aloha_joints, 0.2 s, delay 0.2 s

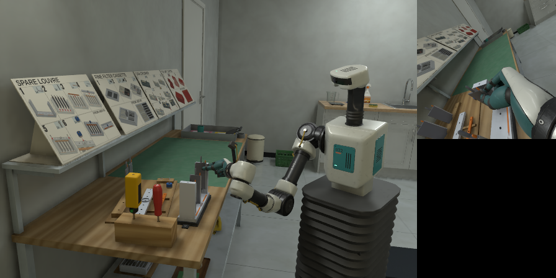R joints 42 0 89 -85 -109 140, 484 -406 153, 40 -87 -30, -91 -42 -1, 0, tips 15 38 124, 17 52 126, 7 45 63, -10 43 56, -22 41 51. Torso joints 224. Base. Camera 1362 501 580, -68 -69 -23, -72 70 2
[0.739, 0.002, 1.551, -1.483, -1.897, 2.438, 0.00, 0.015, 0.038, 0.124, 0.017, 0.052, 0.126, 0.007, 0.045, 0.063, -0.010, 0.043, 0.056, -0.022, 0.041, 0.051, 0.224, 0.000, 0.000, 0.000]

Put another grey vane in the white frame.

[0.733, 0.001, 1.552, -1.478, -1.896, 2.442, 0.00, 0.021, 0.064, 0.112, 0.022, 0.025, 0.111, 0.007, 0.045, 0.063, -0.010, 0.043, 0.056, -0.022, 0.041, 0.051, 0.224, 0.000, 0.000, 0.000]
